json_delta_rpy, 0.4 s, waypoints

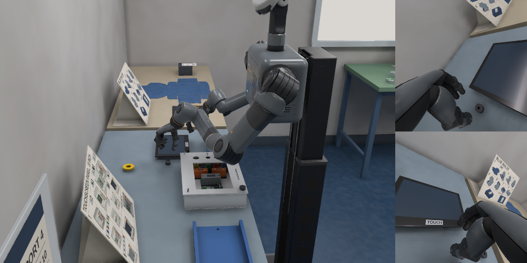R 316 -397 83, 1 0 -100, 81 -59 1, 41, tips 17 18 124, 26 76 125, 6 75 124, -13 40 67. L 460 -193 101, -1 1 -100, -87 50 2, 41, tips 17 -18 124, 26 -76 125, 6 -75 125, -13 -40 67. Base. Camera 451 1497 928, -7 -91 -41, -100 7 1

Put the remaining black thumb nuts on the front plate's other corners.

{"right": {"position": {"x": -28.8, "y": -71.6, "z": -14.8}, "rotation": {"roll": -0.1, "pitch": 0.1, "yaw": -29.7}, "grip": 0.42, "thumb": {"thumb_x": 0.1, "thumb_y": 0.6, "thumb_z": 0.0}, "index": {"index_x": -0.4, "index_y": 0.1, "index_z": 0.0}, "middle": {"middle_x": 0.0, "middle_y": -0.4, "middle_z": 0.0}, "ring": {"ring_x": -0.1, "ring_y": 0.1, "ring_z": -0.5}}, "left": {"position": {"x": 1.5, "y": -9.5, "z": -43.0}, "rotation": {"roll": -0.8, "pitch": -0.2, "yaw": -0.2}, "thumb": {"thumb_x": 0.1, "thumb_y": 0.5, "thumb_z": 0.0}, "index": {"index_x": -0.4, "index_y": -0.1, "index_z": 0.0}, "middle": {"middle_x": 0.0, "middle_y": 0.5, "middle_z": 0.0}, "ring": {"ring_x": -0.1, "ring_y": 0.0, "ring_z": 0.1}}, "base": {"forward": 0.1, "left": 0.0, "turn_left": 0.0}}
